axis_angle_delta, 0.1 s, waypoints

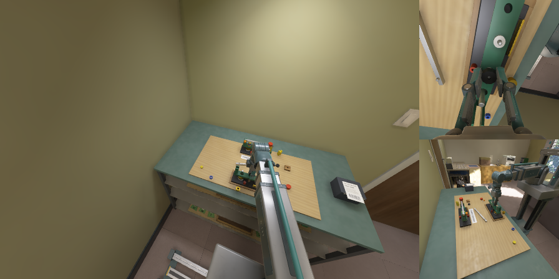R 568 140 101, 0 -1 -100, -95 -30 0, 24. Base. Camera 32 200 844, 68 27 -69, 37 -93 0

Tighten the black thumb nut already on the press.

position: -0.1 0.1 0.1; rotation: 0.01 -0.01 -1.00 1.1; gripper: 0.0
base: 0.0 0.0 0.0
